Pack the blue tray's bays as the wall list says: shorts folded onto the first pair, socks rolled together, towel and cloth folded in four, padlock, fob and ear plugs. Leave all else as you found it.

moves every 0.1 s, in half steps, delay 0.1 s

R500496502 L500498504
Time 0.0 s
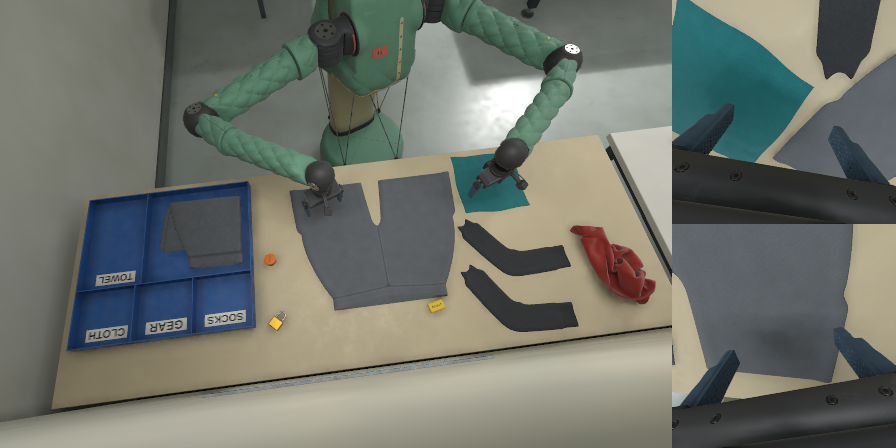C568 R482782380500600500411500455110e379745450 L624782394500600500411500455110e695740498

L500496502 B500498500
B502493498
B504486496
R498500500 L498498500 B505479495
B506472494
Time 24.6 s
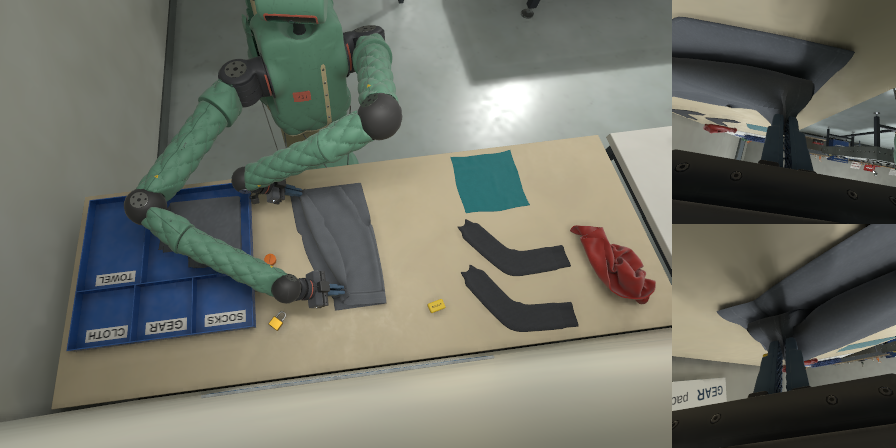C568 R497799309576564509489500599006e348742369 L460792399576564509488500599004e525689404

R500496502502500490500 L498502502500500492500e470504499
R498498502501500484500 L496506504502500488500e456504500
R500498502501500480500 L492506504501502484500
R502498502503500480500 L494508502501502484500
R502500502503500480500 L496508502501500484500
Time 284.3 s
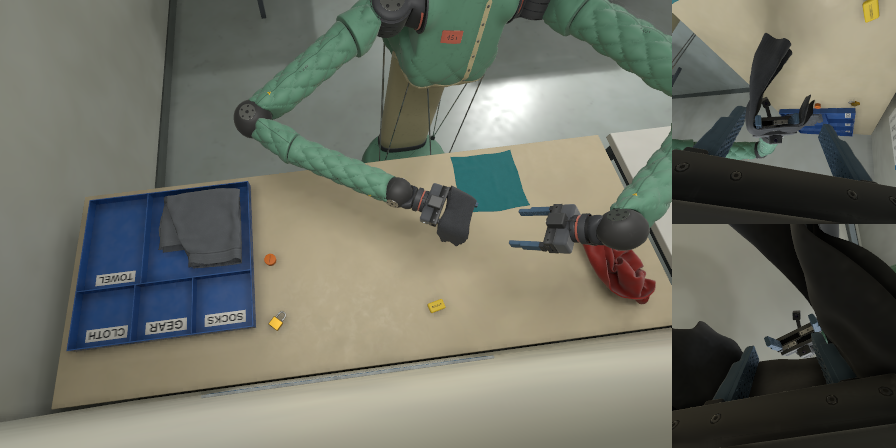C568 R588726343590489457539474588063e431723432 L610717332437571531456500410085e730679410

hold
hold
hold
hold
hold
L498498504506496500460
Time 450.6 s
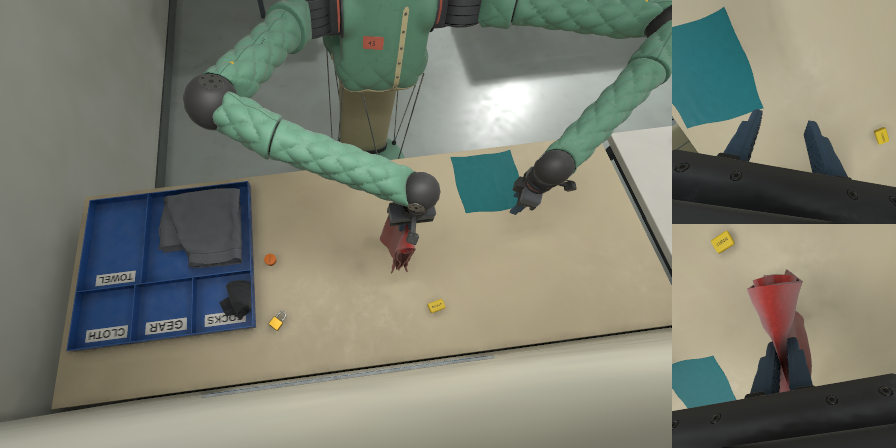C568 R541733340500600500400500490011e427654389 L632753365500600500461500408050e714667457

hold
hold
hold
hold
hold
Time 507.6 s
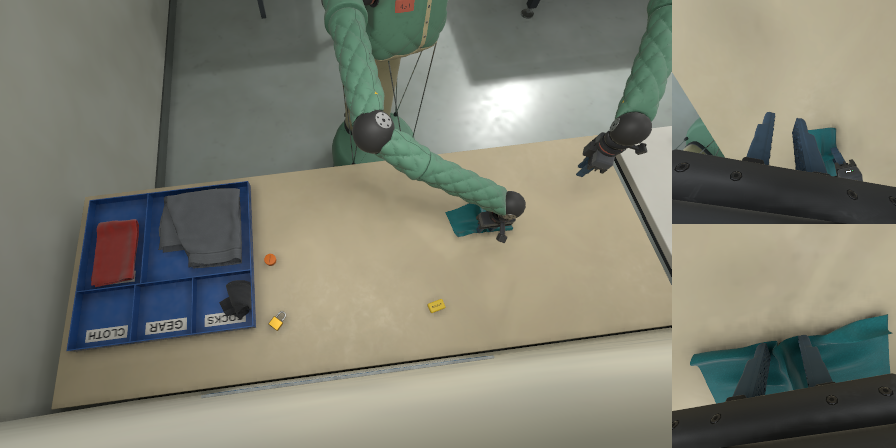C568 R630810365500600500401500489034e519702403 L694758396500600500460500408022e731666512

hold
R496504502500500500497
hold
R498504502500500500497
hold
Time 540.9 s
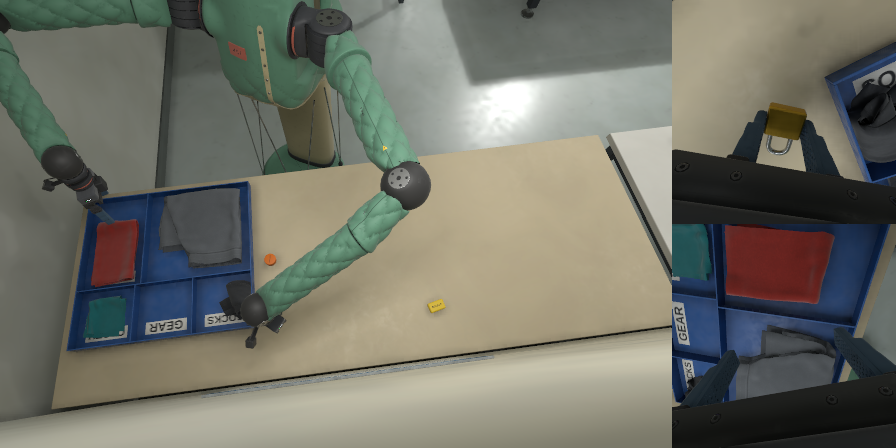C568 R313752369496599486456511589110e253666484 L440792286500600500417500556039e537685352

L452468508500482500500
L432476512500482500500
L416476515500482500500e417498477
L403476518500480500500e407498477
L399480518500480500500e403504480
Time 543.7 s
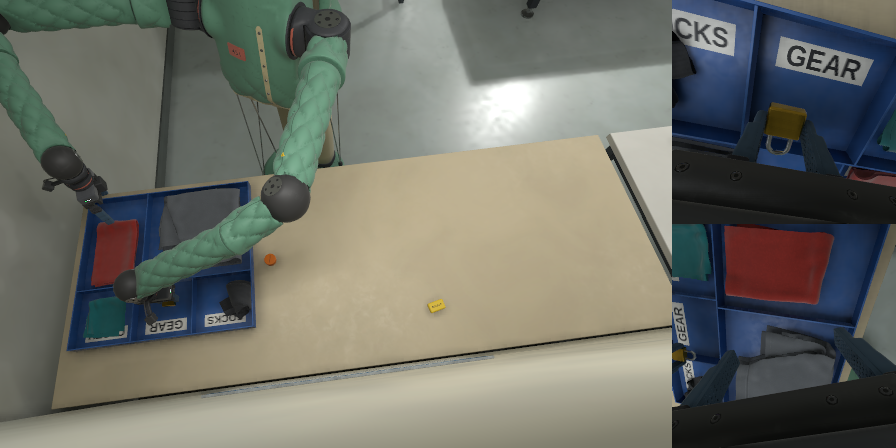C568 R312752369497599486456511589110e253666484 L355790302500600500401500490039e467688346

hold
hold
hold
L502508504
L502520504
L502532504
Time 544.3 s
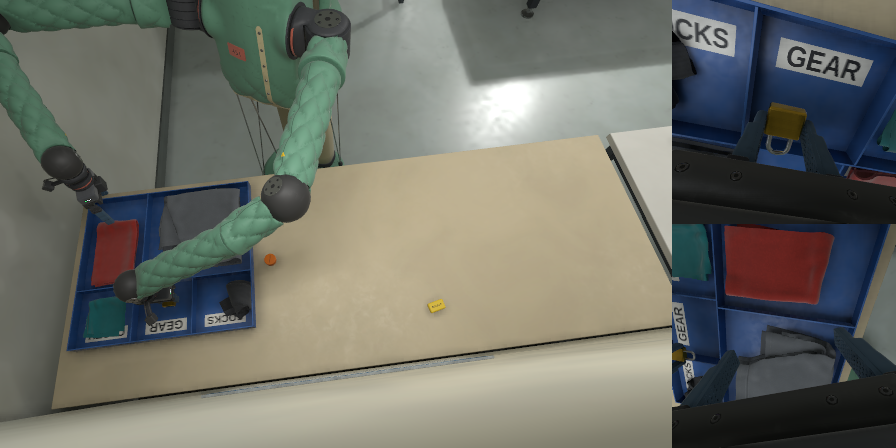C568 R312752369496599486456511589110e253666484 L356790302500600500401500490039e467688346

L502540504e470540505
L502546506e472540507
L504544506
L504540504
L502534502
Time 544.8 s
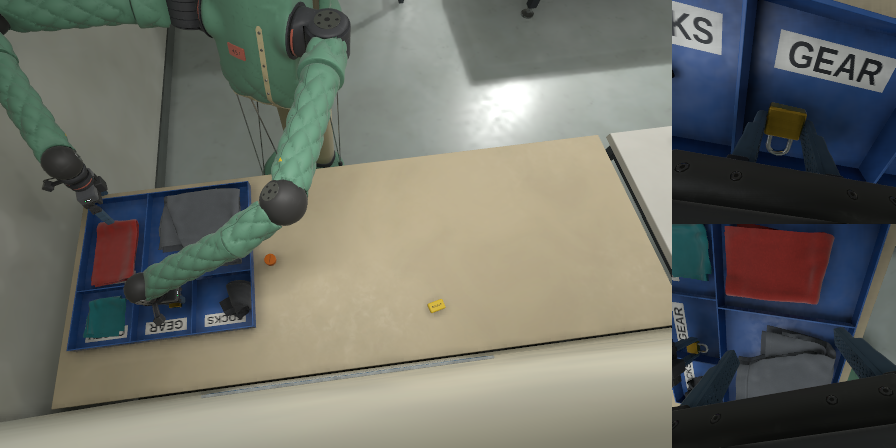C568 R312752369497599486456511589110e253666484 L356802303500600500401500490039e464695347

L502524502
L502516502
L502504500
hold
hold
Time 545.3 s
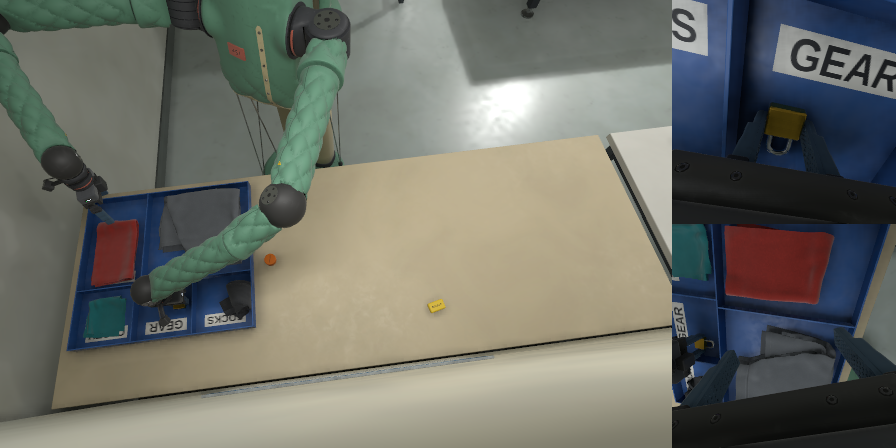C568 R313752369496599486456511589110e253666484 L356809303500600500401500490039e463699347

L502500502500500500517
L502498502
hold
hold
hold
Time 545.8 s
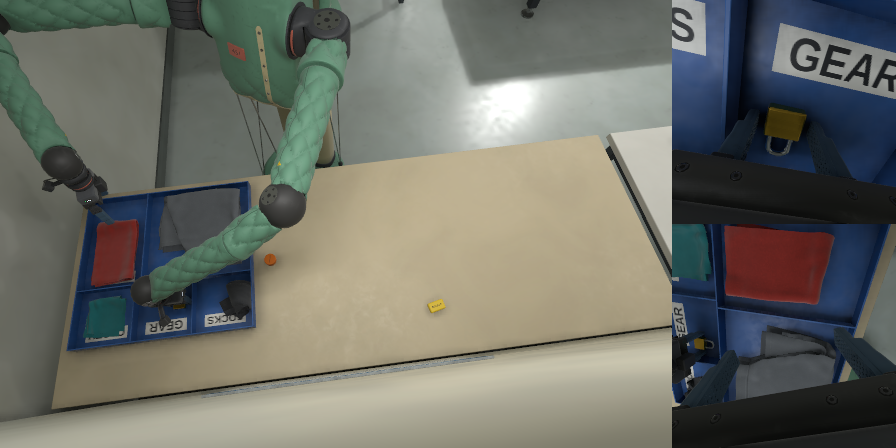C568 R312752369497599486456511589110e253666484 L355809303500600500401500490056e463699347

hold
hold
L502474500
L502448500500498500500
L502424502500496500500
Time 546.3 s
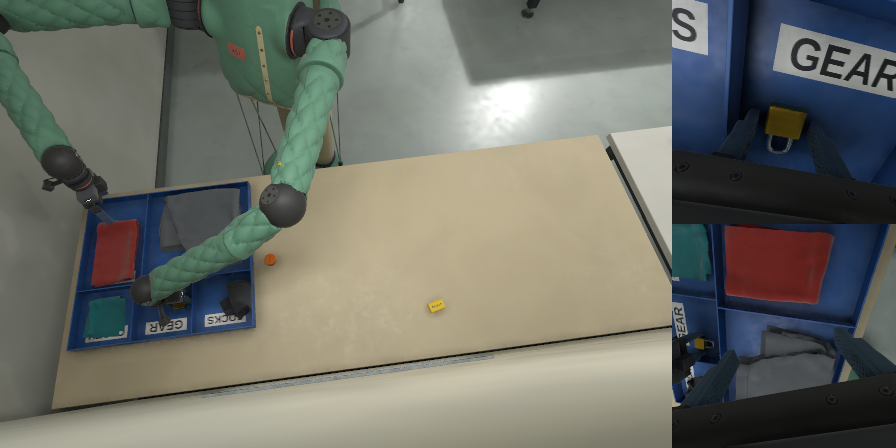C568 R312752369496599486456511589110e253666484 L356807303500600500401500490056e463698347

L504418504500494500500
L508428500500492500500e496472502
L518444499500488500500
L538456497500484500500
L564460492500480500500
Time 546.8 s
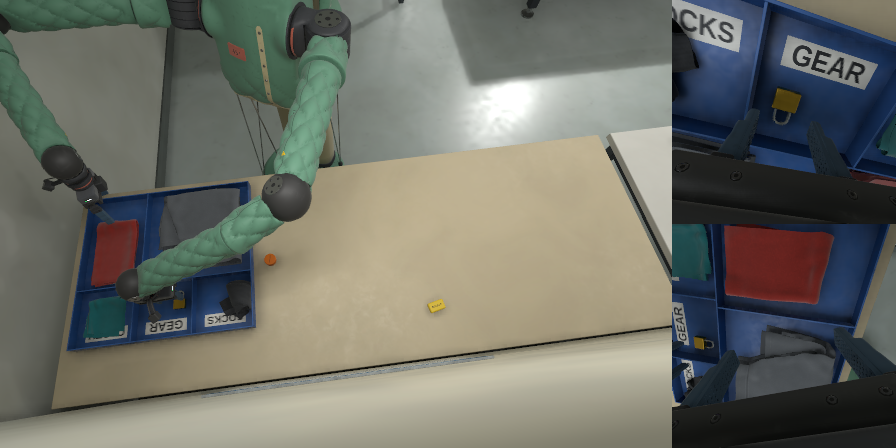C568 R312752369497599486456511589110e253667484 L357789303500600500401500483056e468686346

L586466491500480500500
L600470490500480500500
L606476490502480500500e574486497
L606482490502480500500
L598486492500480500500
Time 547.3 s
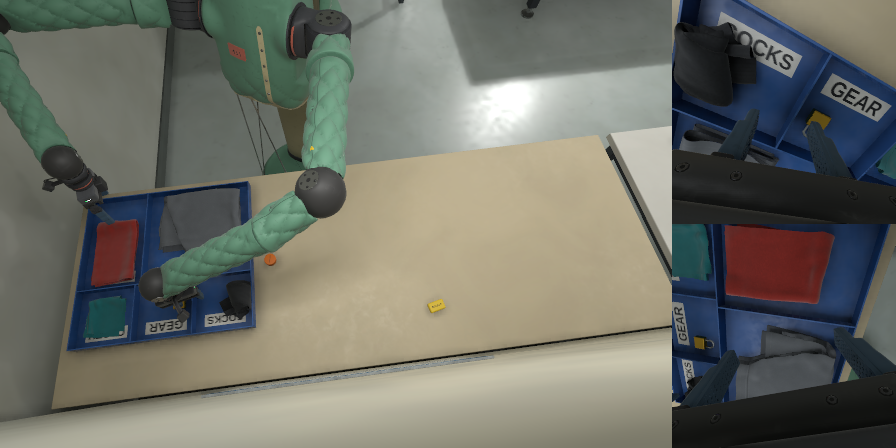C568 R313752369496599486456511589110e253666484 L380781300500600500407500464056e490677345

L594494495500480500500
L588496495500480500500
L588498495500480498500e552502506
L588498497502480500500e552500508
L586496497502480500500
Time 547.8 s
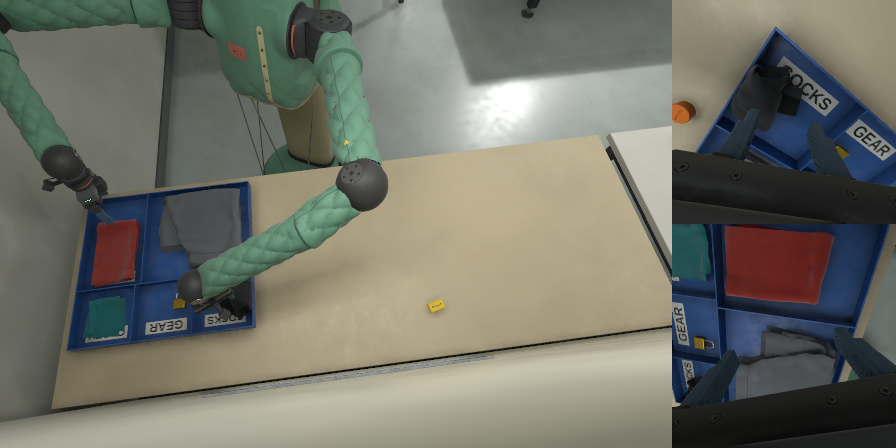C568 R312752369497599486456511589110e253667484 L405779298500600499415500447056e513674347

L586496497500478500500
L588500497500478500500
L588500497500480500500e550508512
L588498499500480498500e549502514
L588496499500480498500e551506516
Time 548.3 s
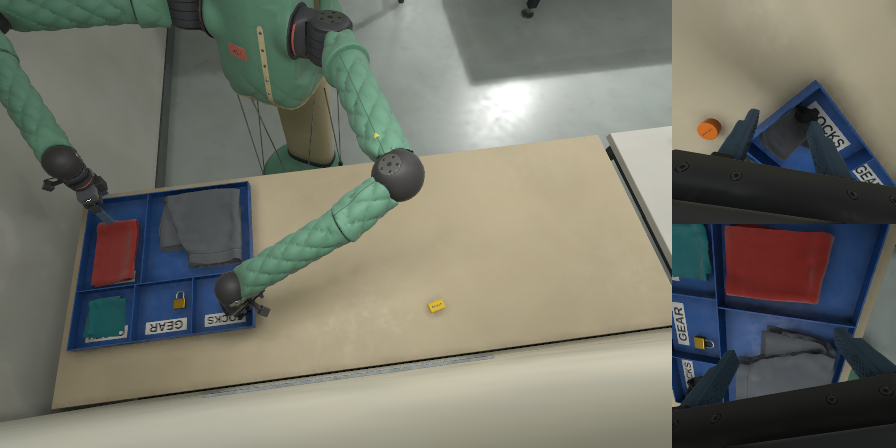C568 R313752369496599486456511589110e253667484 L429780297500600500427500431056e532672352

L590500499500478500500
L586500499500478500500e561536520
L588498499500480500500e565538524
L590500501500480500500e559524526
L588498499500480500500e545510522
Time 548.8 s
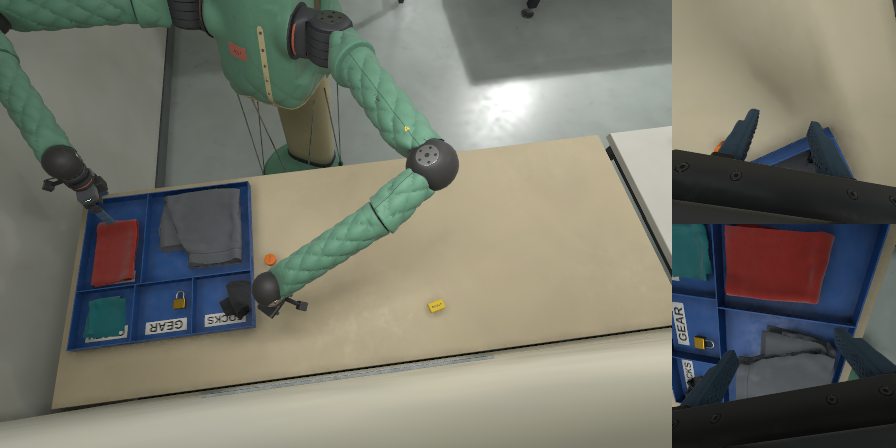C568 R313752369496599486456511589110e253667484 L453780296500600500443500418056e553676359

L588498499502478500500
L586498501500478500500
L586500501500480498500
L588498501500480498500
L586498501500478500500e545528530
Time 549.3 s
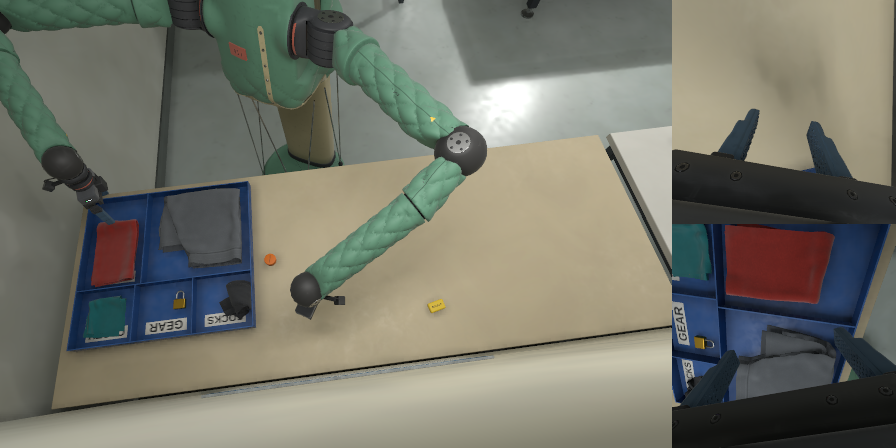C568 R313752369496599486456511589110e253667484 L477780296500600500460500408056e570678369

L586500501500478500500e545532532
L584500501500480500500
L586498501500480498500
L584498501500480498500
L584498503500478500500
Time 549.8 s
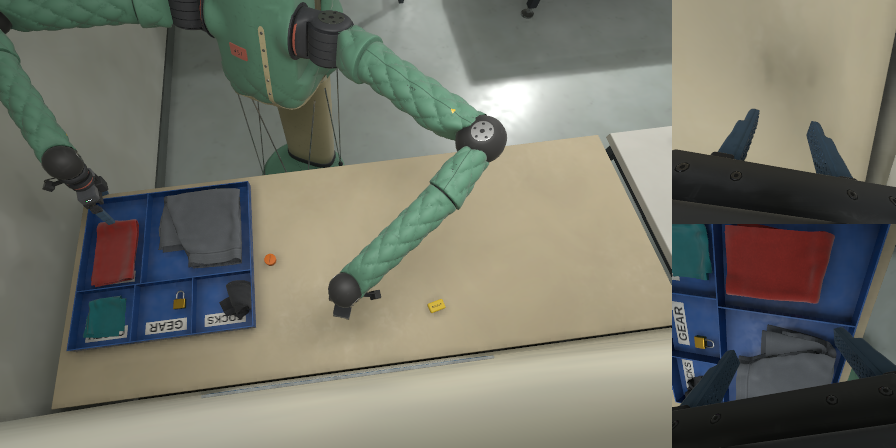C568 R313752369496599486456511589110e253667484 L501781295500600500479500402056e586684381

L580498503500480500500e525506525
L582500501500480500500
L582500501500480500500
L584502503500482498500
L582504503500484498500
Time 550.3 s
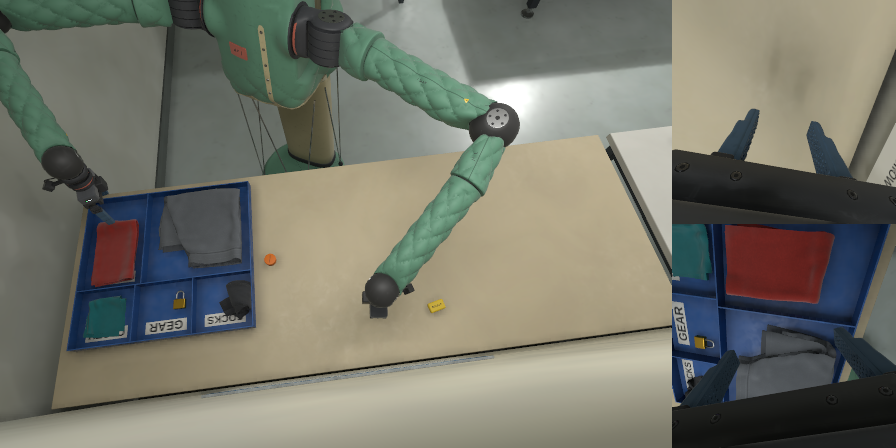C568 R313752369496599486456511589110e253667484 L524782295500600500499500400056e597687393

L580510503500486500500
L582516501498486500500
L582520501498486500500e509504514
L582524503500488498500
L576522503500488498500
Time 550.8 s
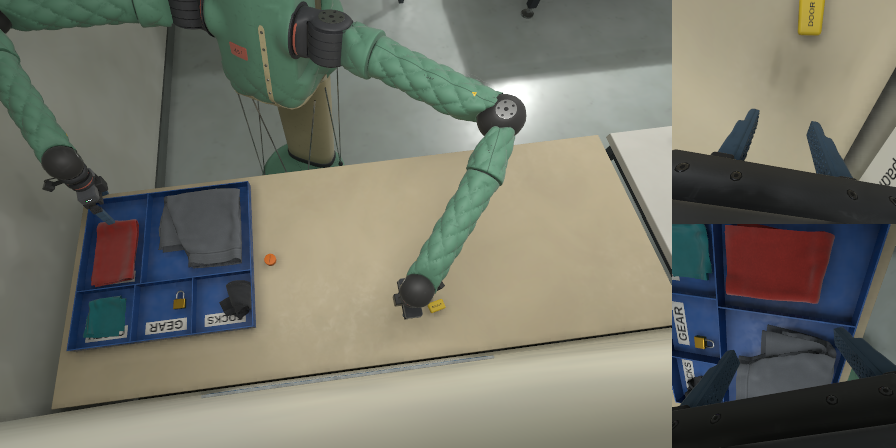C568 R313752369496599486456511589110e253667484 L548787295500600500513500401056e604691402

L580528503500486500500
L578530503500488500500
L570526503500488500500
L562522504498490498500
L546516502498492498500
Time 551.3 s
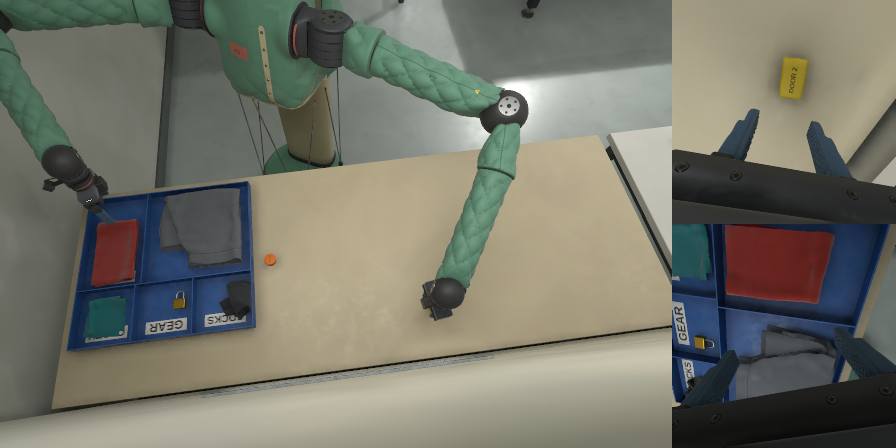C568 R313752369496599486456511589110e253667484 L569795295500600501525501403056e607694408

L530510503
L514502503500498500500
hold
hold
hold
L500496502
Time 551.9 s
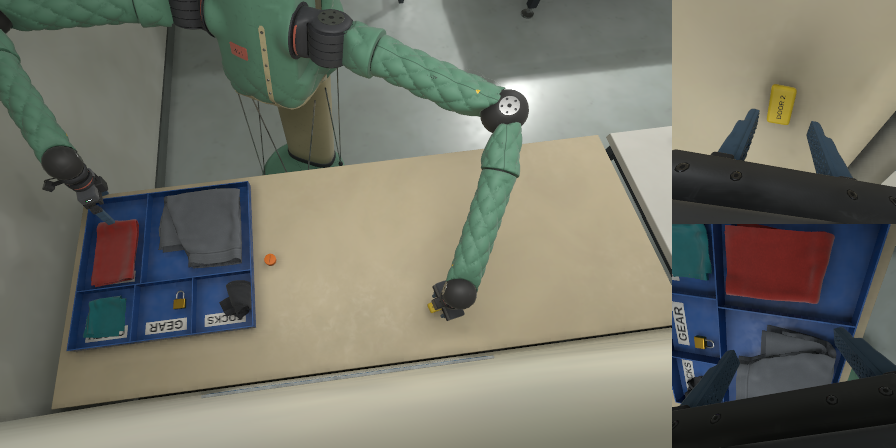C568 R313752369496599486456511589110e253667484 L576798295500600500529500404056e608694409

L500500504
L500508508
L498518510500498500500
L498528512
L498532510
L500528504
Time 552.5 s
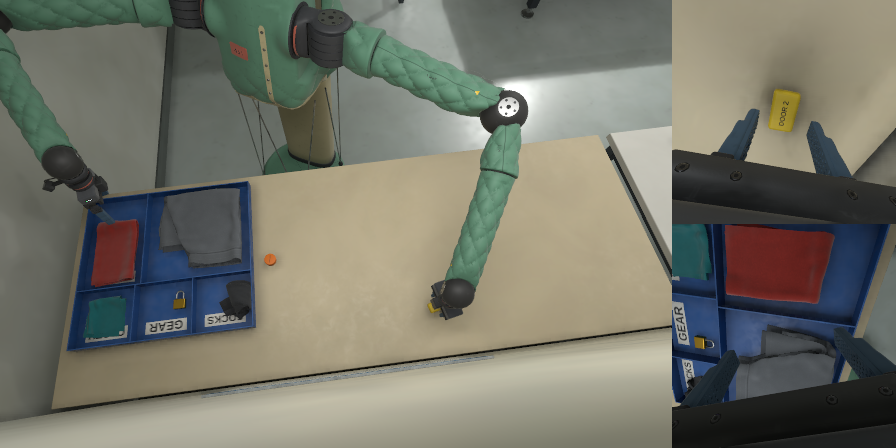C568 R313752369496599486456511589110e253667484 L577803297500600500530500405056e608695408

L500522502
L498514502
L498506502
L500500504
hold
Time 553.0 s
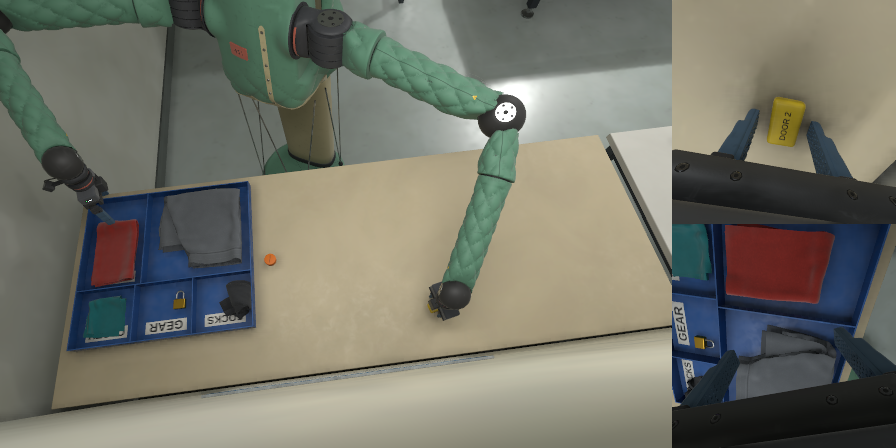C568 R313752369496599486456511589110e253667484 L576810297500600500530500404056e607696406

hold
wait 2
L498496502
L496496502
L496494502
hold
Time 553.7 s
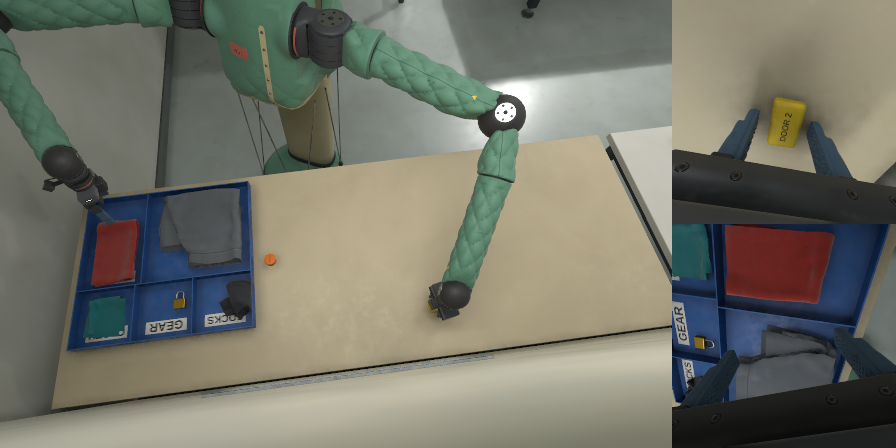C568 R313752369496599486456511589110e253667484 L576810297500600500530500405056e607696406

hold
L498496504
L498496504500500500495
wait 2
L498496502500500500495
hold
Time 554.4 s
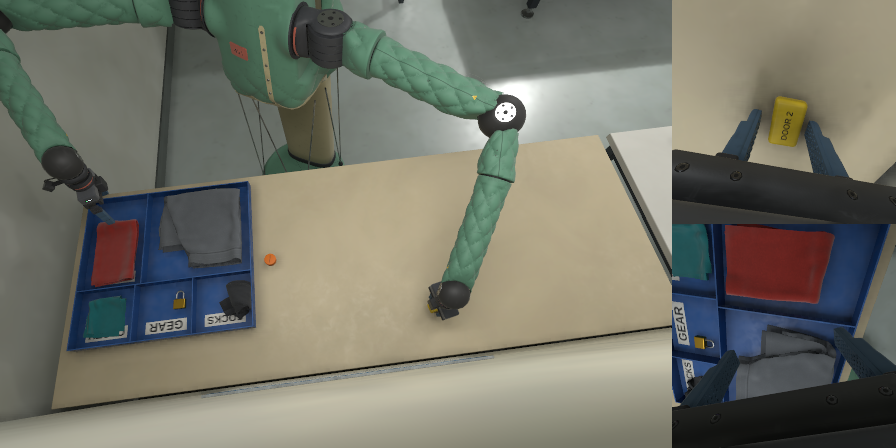C568 R313752369496599486456511589110e253667484 L576810297500600500530500405051e607696406

L500494502500500500495
hold
L500496502498500500495
hold
L498496504500500500495
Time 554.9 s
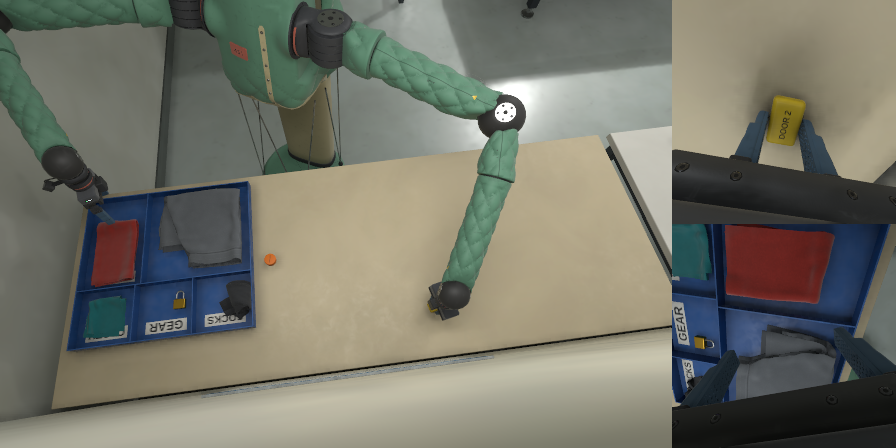C568 R313752369496599486456511589110e253667484 L576810297500600500530500404036e607696406

hold
L498494502500500500495
hold
L500496502
hold
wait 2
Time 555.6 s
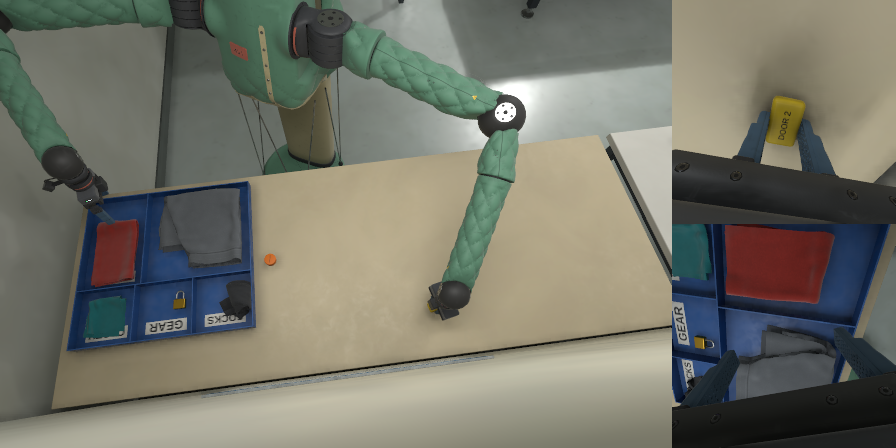C568 R313752369496599486456511589110e253667484 L576810297500600500530500404033e607696406

L492472502
L486446503
L478422505
L468412503
L462428503500502498500
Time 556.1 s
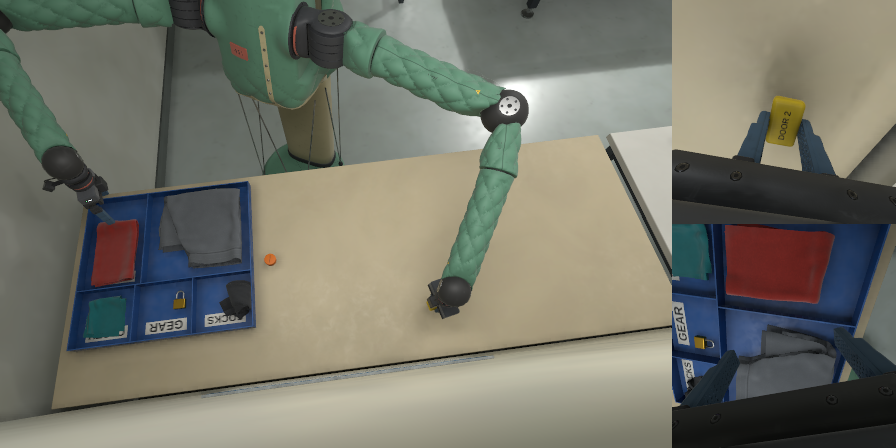C568 R313752369496599486456511589110e253667484 L573798297500600500530500405033e609695410

L456454502
L448472502502502500500
L442480502
L436480502500502500500
L430480505
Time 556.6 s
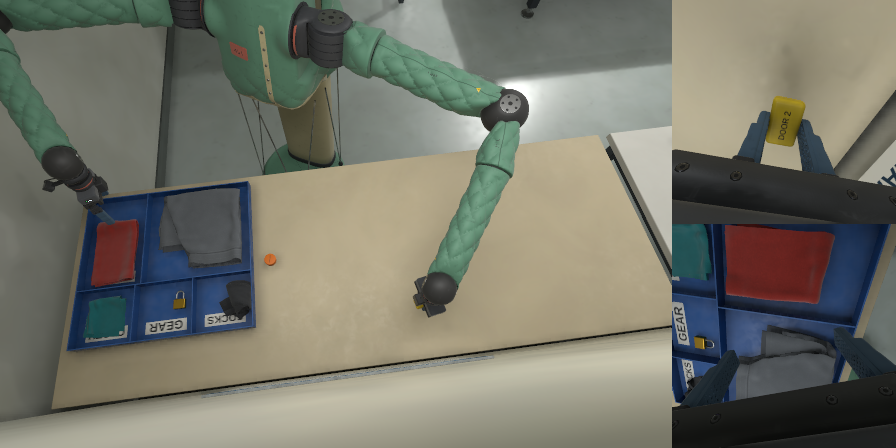C568 R313752369496599486456511589110e253667483 L559788297500600500528500404033e608694409

L426482505500502500500e471488461
L420482503500504502500e468488453
L416482501e466486453
L408486503500502500500
L406486501
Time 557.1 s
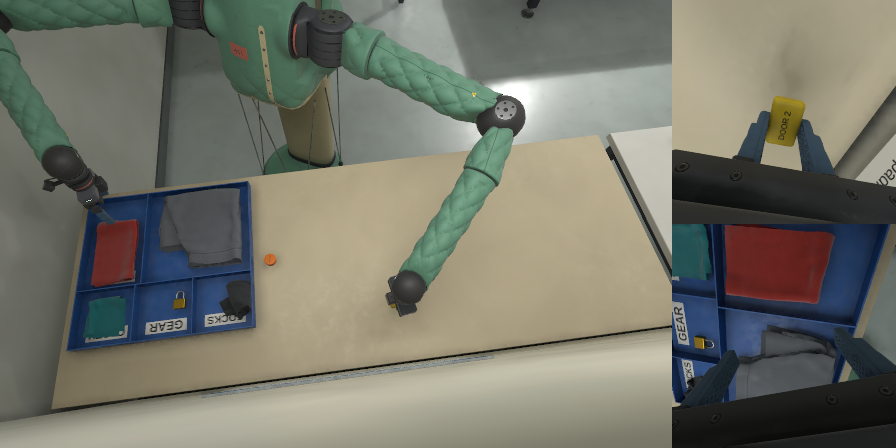C568 R313752369496599486456511589110e253667484 L537784297500600500526500403033e603691401

L404486503500502500500
L400486504
L398488504500502502500e446484440
Re504498488 L396490504500504500500
L396486502e436492434
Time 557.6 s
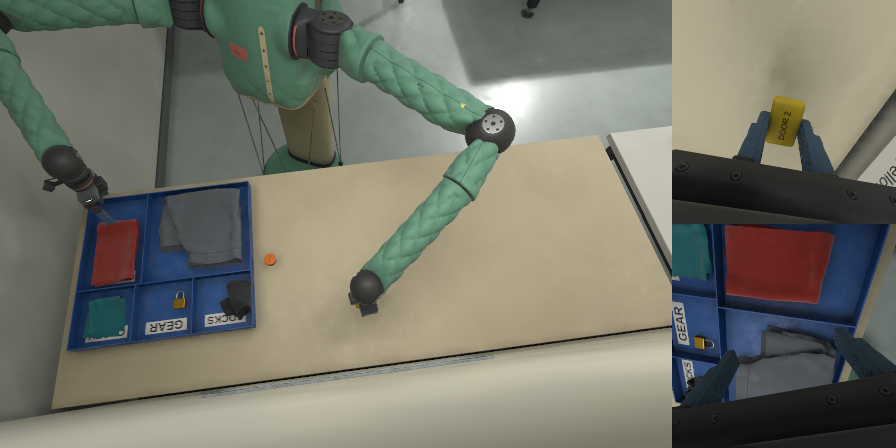C568 R313752369496599486456511589110e253667484 L510782297500600500524500403033e593688389

L394488504500502500500e436500438
L394496506500502502500e428496437
L392490504e426492439
L390488504498502500500e422494439
L396492506e416496439
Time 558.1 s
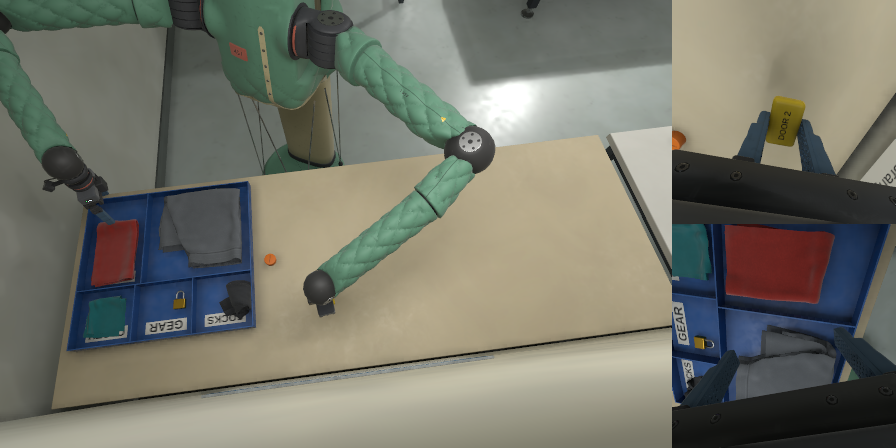C568 R313752369496599486456511589110e253667484 L480780297500600500522500403033e577685374

L396494506500502500500e416500443
L394492506500504502500e412498445
L398494506
L398496504500502500500
L404496505500502500500
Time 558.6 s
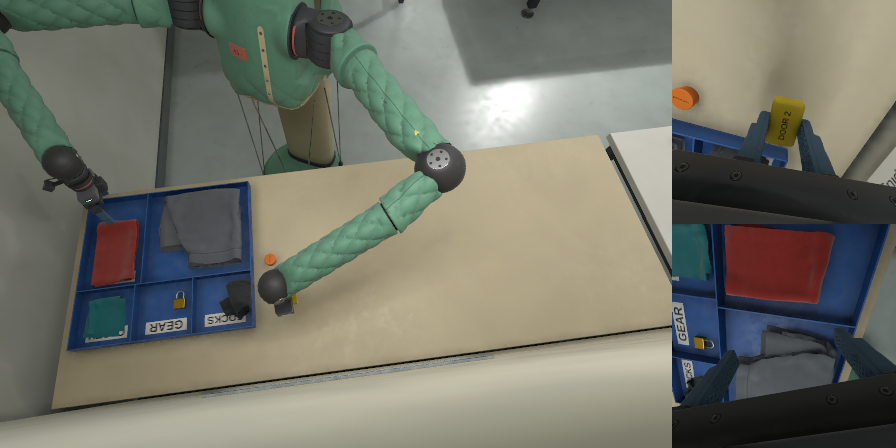C568 R313752369496599486456511589110e253666484 L451779298500600500520500402033e557683361

L406496507
L408496505498502500500e411504463
L408496507498504500500e407502465
L406496509e403504468
L406498509500502502500
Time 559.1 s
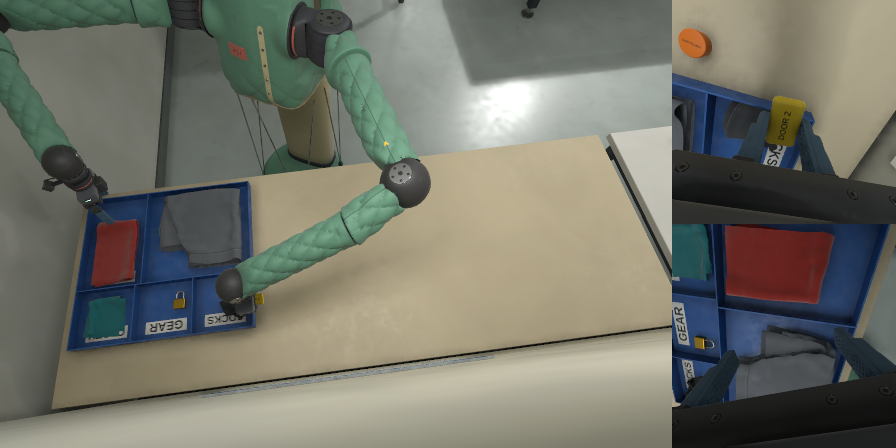C568 R313752369496599486456511589110e253666484 L425779299501600500517500402033e536683351

L404498507500502502500
L404498509500504500500
L404498509
L408496509
L406498511498502502500e397514488
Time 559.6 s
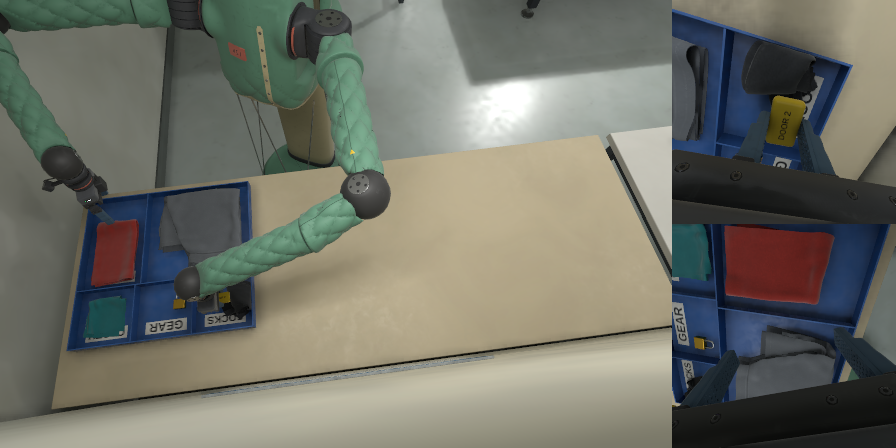C568 R312752369496599486456511589110e253666484 L398780301500600501515501401033e513684346

L408500511498504502500
L408500511
L410500509500502500500
L412498509500502500500
L412500509500504500500
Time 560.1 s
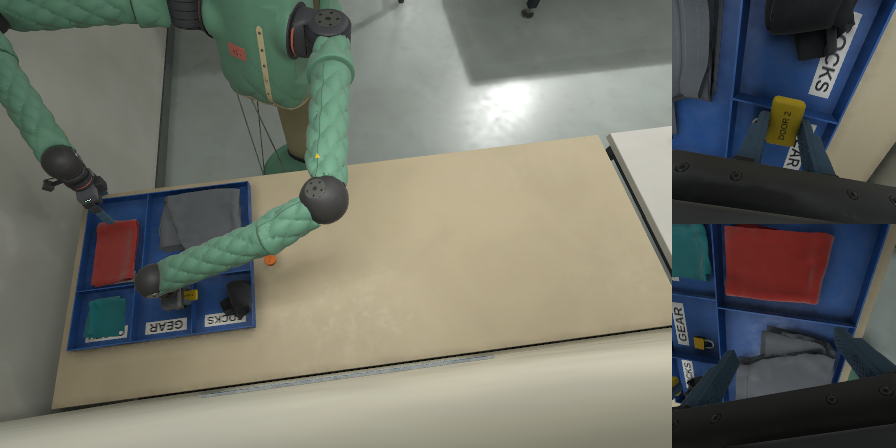C568 R312752369496599486456511589110e253666484 L371780304500600501513501401033e489686344

L418502507
L422502507498502502500
L422502507498502502500
L426510507e401530520
L432522506
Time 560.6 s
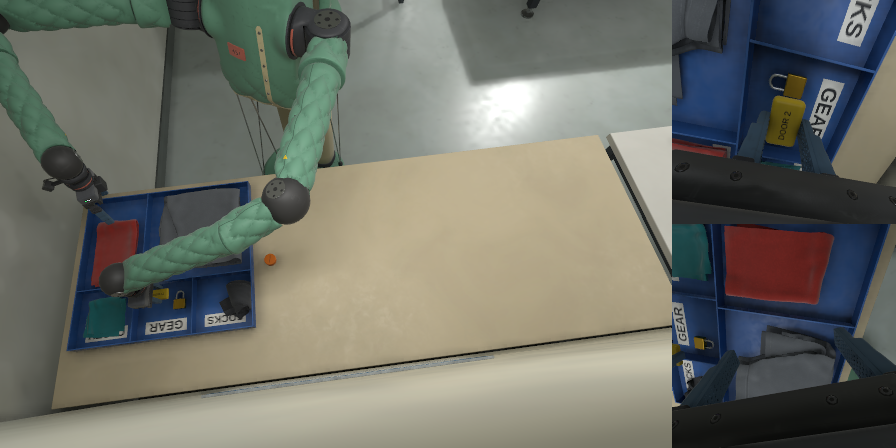C568 R312752369496599486456511589110e253666484 L348782305500600501511501401033e466691346

L442538504
L452548502
L466540501
L478526503
L490512502
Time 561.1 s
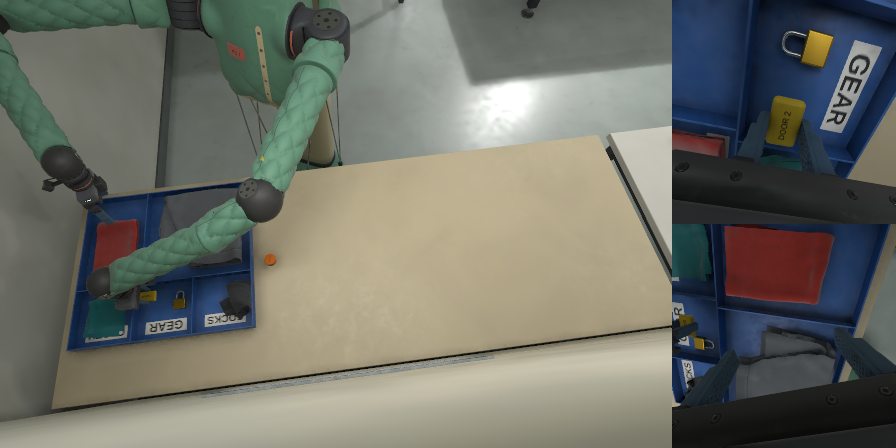C568 R312752369497599486456511589110e253666483 L334793306500600500511500401033e449699351

hold
hold
hold
hold
L504498502
L506498502
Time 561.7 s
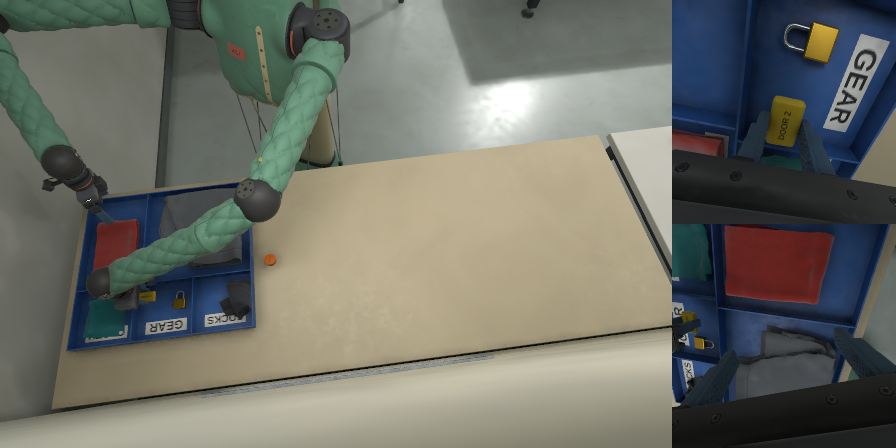C568 R312752369496599486456511589110e253666484 L333794306500600500511500401033e447701352

hold
hold
hold
L502506502
L502520500
L504534500
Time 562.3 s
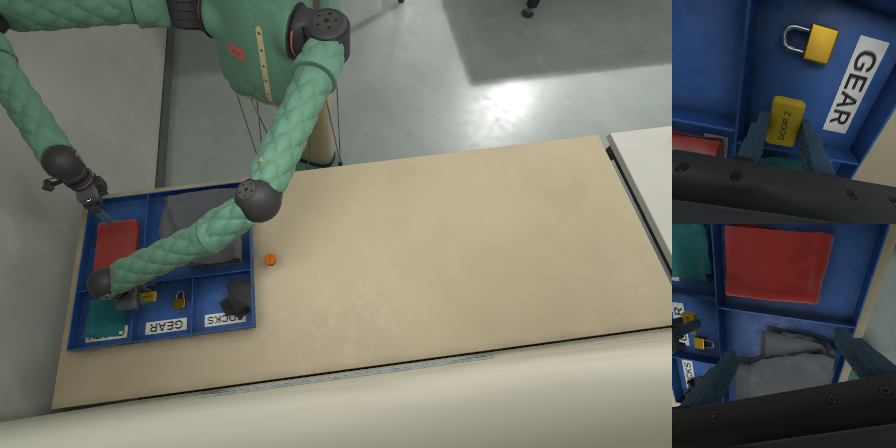C568 R312752369496599486456511589110e253666484 L333795306500600500511500401033e447701352

L504540500
L504540500
L504534500
L504524500
L504516502
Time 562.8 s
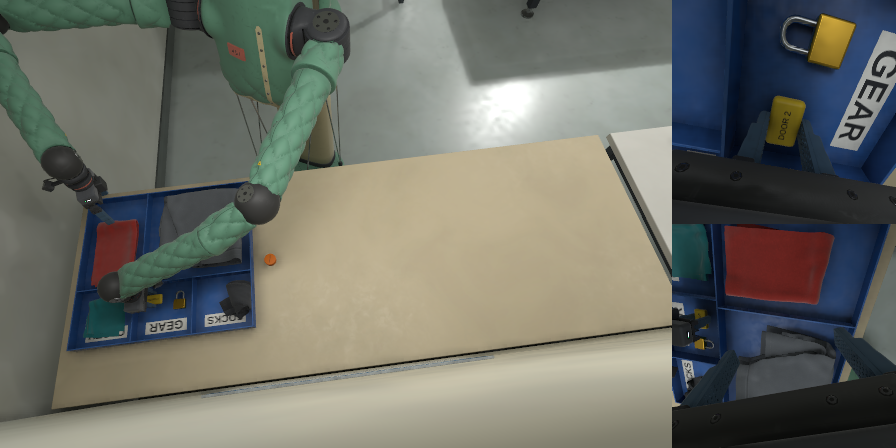C568 R312752369497599486456511589110e253666483 L333806305500600500511500401033e445708353

L502506502
hold
hold
hold
L502496502500502500519
hold
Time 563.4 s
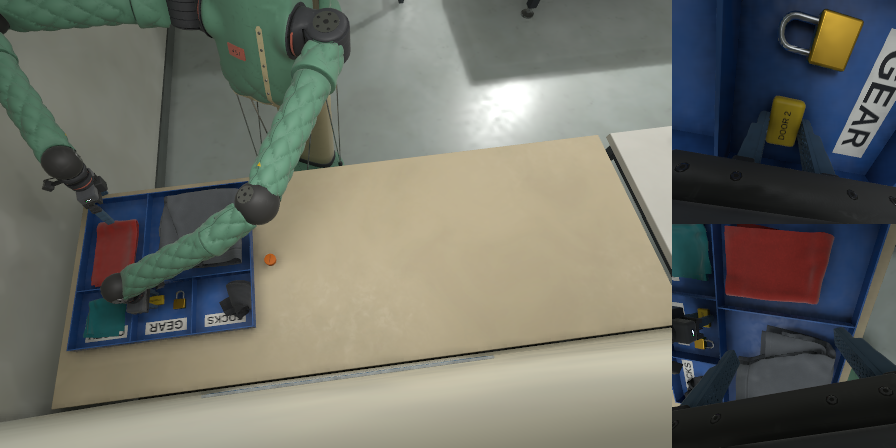C568 R312752369496599486456511589110e253666483 L334809305500600500511500401033e444710354

hold
hold
hold
hold
hold
L504472502500500500508
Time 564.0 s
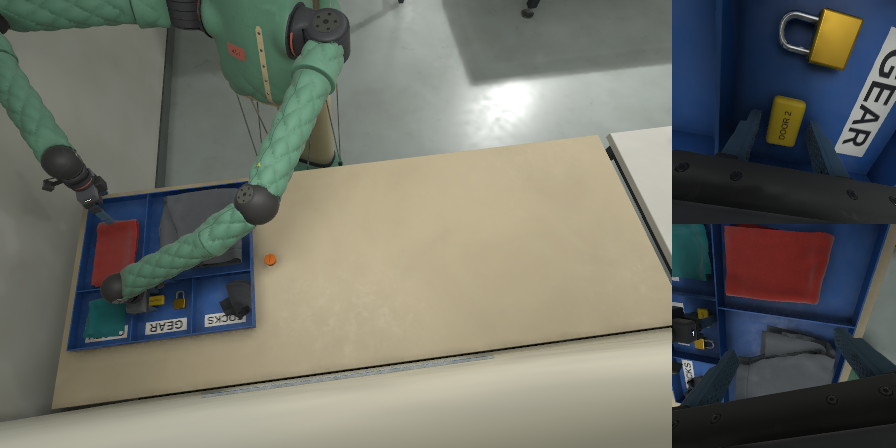C568 R312752369496599486456511589110e253666483 L333809305500600500510500400052e444710354

L504448502
L502428502
L504418502
L512426504
L522446509500502500500
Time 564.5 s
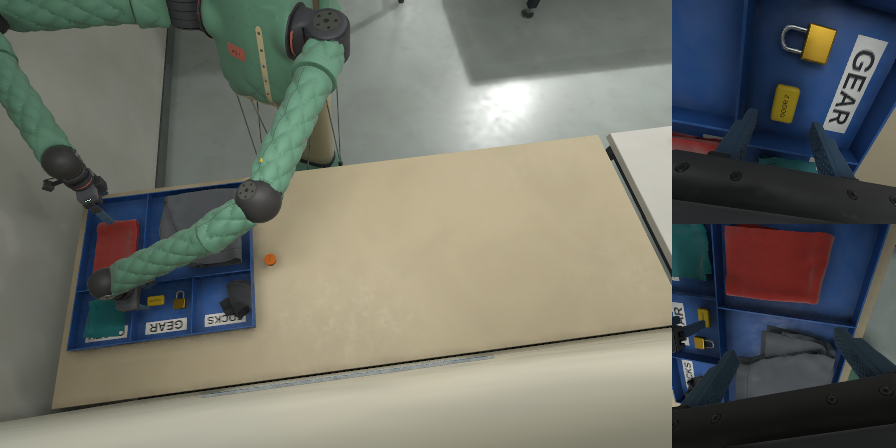C568 R312752369497599486456511589110e253666484 L334793305500600500510500400060e447701352

L545456516500504500500e528474489
L567460524500506500500e551472482
L585464531500506500500
L595470537502506500500
L603474538502506500500
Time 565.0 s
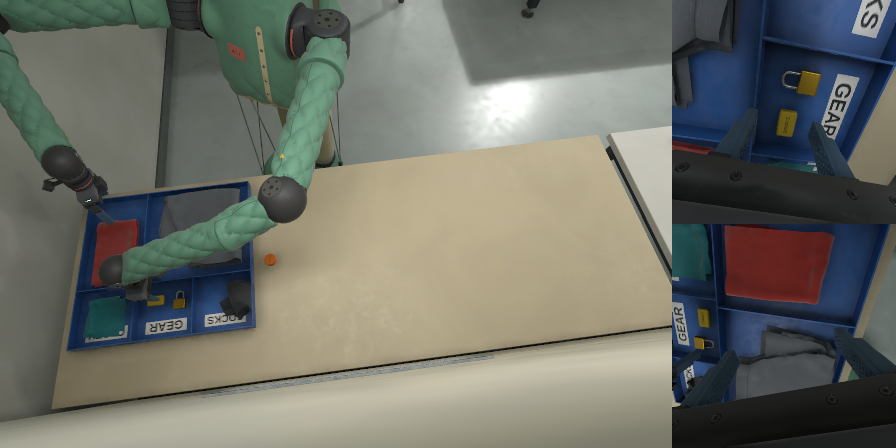C568 R313752369497599486456511589110e253666483 L350782312500600499505499400060e465690347

L604482540502504500500
L595490537502504498500
L589494533500504498500
L589498533500504500500
L591500533502504500500e570500501
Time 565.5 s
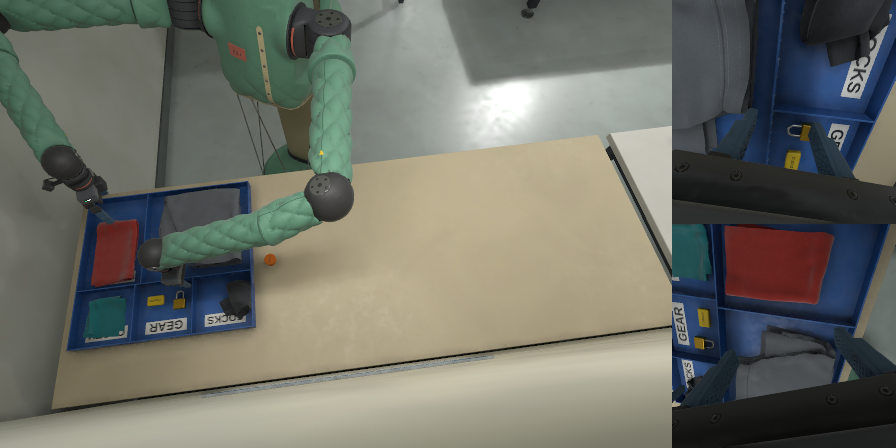C568 R312752369497599486456511589110e253666484 L376779321500600499501499400060e492683344

L589500533502504500500e570494505
L591500535502504500500
L593502535502504498500
L591500533500504498500
L587502531500504500500
